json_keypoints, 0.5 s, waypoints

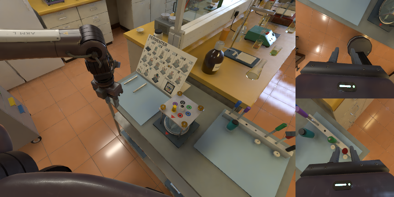R 579 -537 162, 41 12 -91, 28 -96 0, 32. L 431 277 272, 0 0 -100, -19 -98 0, 37. Base. Camera 129 21 749, 60 19 -78, 29 -96 0
{"right": {"points": [529.9, -550.8, 270.5, 571.5, -511.5, 161.8, 586.1, -561.6, 161.8]}, "left": {"points": [430.7, 277.3, 391.7, 425.4, 248.7, 271.8, 436.1, 305.2, 271.6]}, "base": [0.0, 0.0, 0.000]}

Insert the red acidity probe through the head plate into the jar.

{"right": {"points": [529.4, -550.7, 262.3, 576.0, -526.9, 153.8, 581.6, -546.2, 153.8]}, "left": {"points": [430.1, 277.6, 391.8, 424.8, 249.2, 271.8, 435.6, 305.6, 271.8]}, "base": [0.1, -0.1, 0.000]}
